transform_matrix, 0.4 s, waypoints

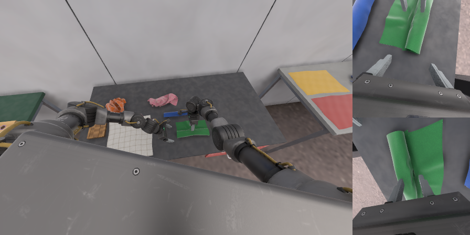R 497 -20 855, -25 -9 -96, 91 33 -27, 40. L 416 116 844, 21 -53 -82, -93 -37 0, 100. Base. Head 12 60. Camera 116 14 1623, 49 10 -87, 21 -98 0
right matrix: -0.339 0.906 -0.253 0.497 0.941 0.326 -0.094 -0.020 -0.003 -0.270 -0.963 0.855; gripper: 0.040
left matrix: 0.303 -0.930 0.209 0.416 -0.764 -0.368 -0.530 0.116 0.569 0.001 -0.822 0.844; gripper: 0.100
base: 0.000 0.000 0.000
head: 0.210 1.048

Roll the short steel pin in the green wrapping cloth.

right matrix: -0.299 0.919 -0.256 0.495 0.954 0.287 -0.083 -0.040 -0.003 -0.270 -0.963 0.855
left matrix: 0.271 -0.944 0.186 0.420 -0.776 -0.329 -0.538 0.098 0.570 0.001 -0.822 0.844
base: 0.000 0.000 0.055
